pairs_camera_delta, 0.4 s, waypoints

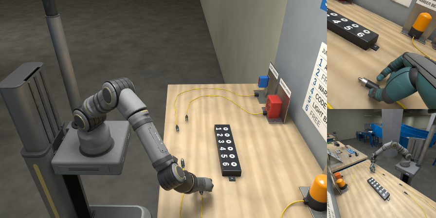R 133 280 929, 3 52 85, 100 -3 -2, 10, tips 12 23 105, 13 55 105, 5 37 62. Base. Camera 773, -4 -83 -55

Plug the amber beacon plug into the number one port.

position x=+1 y=+8 z=+13 rotation rx=-0.1 ry=+0.1 rz=+0.0 grip=+1 thumb thumb_x=+0 thumb_y=+0 thumb_z=+0 index index_x=+0 index_y=+1 index_z=+0 middle middle_x=+0 middle_y=+0 middle_z=-1 | base forward=+0 left=+0 turn_left=+0.0
